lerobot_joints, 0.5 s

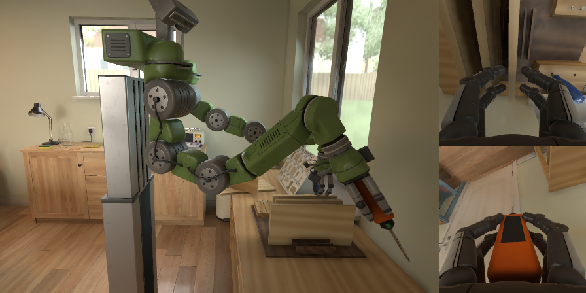R joints 25 -5 70 68 45 -122 -52, 582 -420 1115, 54 -19 -82, 34 94 0, 28, tips 18 -21 144, 18 23 145, -18 27 146, -18 -24 145. L joints -7 56 5 34 39 -117 -44, 691 126 941, 0 0 -100, -1 100 0, 26, tips 18 21 147, 18 -21 147, -18 -20 146, -18 21 147. Torso joints 759. Base. Camera 229 -948 1362, 0 98 -20, 100 0 1
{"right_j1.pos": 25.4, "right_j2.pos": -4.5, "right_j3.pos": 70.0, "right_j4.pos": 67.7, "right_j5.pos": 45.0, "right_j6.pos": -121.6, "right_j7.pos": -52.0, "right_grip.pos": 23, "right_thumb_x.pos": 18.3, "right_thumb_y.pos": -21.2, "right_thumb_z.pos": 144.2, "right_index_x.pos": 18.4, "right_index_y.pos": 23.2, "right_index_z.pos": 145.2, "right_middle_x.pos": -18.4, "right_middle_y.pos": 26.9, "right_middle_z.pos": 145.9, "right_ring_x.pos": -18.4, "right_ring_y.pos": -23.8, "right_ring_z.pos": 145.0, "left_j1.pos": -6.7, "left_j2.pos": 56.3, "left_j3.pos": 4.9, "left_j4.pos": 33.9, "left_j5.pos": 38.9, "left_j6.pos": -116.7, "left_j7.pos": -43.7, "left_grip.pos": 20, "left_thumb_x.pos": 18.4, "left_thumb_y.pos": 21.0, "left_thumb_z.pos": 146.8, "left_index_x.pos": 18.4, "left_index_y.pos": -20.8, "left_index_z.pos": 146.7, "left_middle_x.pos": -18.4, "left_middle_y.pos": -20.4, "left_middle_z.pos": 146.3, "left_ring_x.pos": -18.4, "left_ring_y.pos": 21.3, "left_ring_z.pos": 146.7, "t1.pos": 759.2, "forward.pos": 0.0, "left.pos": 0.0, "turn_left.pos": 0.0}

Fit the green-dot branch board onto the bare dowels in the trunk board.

{"right_j1.pos": 25.4, "right_j2.pos": -4.6, "right_j3.pos": 70.2, "right_j4.pos": 67.7, "right_j5.pos": 45.1, "right_j6.pos": -121.8, "right_j7.pos": -51.9, "right_grip.pos": 11, "right_thumb_x.pos": 17.7, "right_thumb_y.pos": 13.6, "right_thumb_z.pos": 125.2, "right_index_x.pos": 23.4, "right_index_y.pos": -25.8, "right_index_z.pos": 113.2, "right_middle_x.pos": -13.4, "right_middle_y.pos": -25.1, "right_middle_z.pos": 114.9, "right_ring_x.pos": -13.4, "right_ring_y.pos": 25.2, "right_ring_z.pos": 114.0, "left_j1.pos": -6.7, "left_j2.pos": 59.3, "left_j3.pos": 0.8, "left_j4.pos": 30.9, "left_j5.pos": 35.8, "left_j6.pos": -110.8, "left_j7.pos": -46.8, "left_grip.pos": 21, "left_thumb_x.pos": 18.4, "left_thumb_y.pos": 21.1, "left_thumb_z.pos": 147.0, "left_index_x.pos": 18.4, "left_index_y.pos": -20.8, "left_index_z.pos": 147.3, "left_middle_x.pos": -18.4, "left_middle_y.pos": -21.5, "left_middle_z.pos": 146.3, "left_ring_x.pos": -18.4, "left_ring_y.pos": 20.7, "left_ring_z.pos": 146.0, "t1.pos": 759.3, "forward.pos": 0.0, "left.pos": -0.1, "turn_left.pos": 0.0}
